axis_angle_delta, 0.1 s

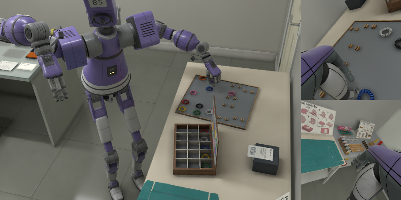R 431 -321 572, 0 0 -100, 100 0 0, 96, tips 15 -12 123, 21 106 124, 4 106 125, -13 107 122. L 142 571 64, 0 -1 -100, -97 -24 0, 5, tips 16 -32 124, 16 -61 125, 7 -44 75, -10 -41 66. Base. Camera 1574 -434 1397, -71 30 -64, 43 90 -6

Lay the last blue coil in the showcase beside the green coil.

right position: 0.0 0.0 0.0
left position: -0.2 0.0 -1.3; rotation: 0.64 0.77 0.01 0.2; thumb: 0.0 0.0 0.0; index: -0.1 0.0 0.0; middle: 0.0 0.0 0.0; ring: 0.0 0.0 0.0
